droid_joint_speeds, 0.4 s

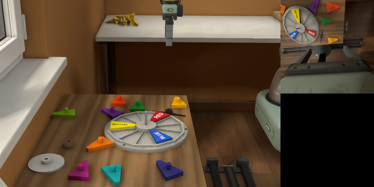R joints 4 9 -19 111 3 60 -24, 437 -155 266, 0 0 -100, 0 -100 0, 110. Torso joints 495. Base. Camera 500 1227 603, 2 -93 -37, -100 -3 0

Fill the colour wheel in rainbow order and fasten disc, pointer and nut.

[0.16, 0.45, 0.16, -0.26, 0.11, -0.18, -0.86, 0.72, 0.000, 0.000, 0.000, 0.000]
